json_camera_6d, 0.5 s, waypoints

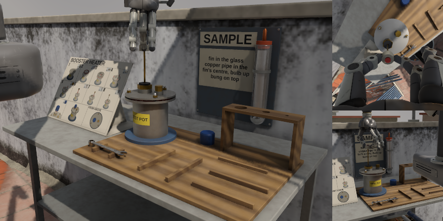R -75 -230 1030, 0 97 26, 1 26 -97, 29, tips 0 -27 175, 30 96 176, 0 26 178, -30 95 176. Base. Camera 385, 0 -97 -26
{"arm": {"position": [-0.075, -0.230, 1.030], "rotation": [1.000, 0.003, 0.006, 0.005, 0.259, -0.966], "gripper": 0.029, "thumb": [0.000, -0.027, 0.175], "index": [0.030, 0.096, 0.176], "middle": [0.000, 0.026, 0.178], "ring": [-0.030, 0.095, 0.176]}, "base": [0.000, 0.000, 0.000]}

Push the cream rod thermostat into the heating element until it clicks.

{"arm": {"position": [-0.076, -0.179, 1.044], "rotation": [1.000, 0.003, 0.006, 0.005, 0.260, -0.966], "gripper": 0.014, "thumb": [0.000, -0.008, 0.169], "index": [0.030, 0.096, 0.176], "middle": [0.000, -0.004, 0.166], "ring": [-0.030, 0.095, 0.176]}, "base": [0.000, 0.000, 0.000]}
